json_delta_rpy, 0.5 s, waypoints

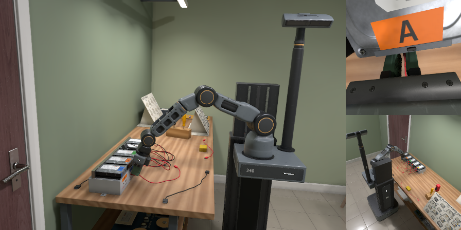R 189 -597 51, 1 -30 -95, -100 1 -1, 11. Base. Camera 1378 -251 598, -97 -14 -20, -15 99 3

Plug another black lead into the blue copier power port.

{"arm": {"position": {"x": 0.0, "y": 3.1, "z": 5.9}, "rotation": {"roll": 0.1, "pitch": 0.0, "yaw": -0.2}, "grip": 0.28}}
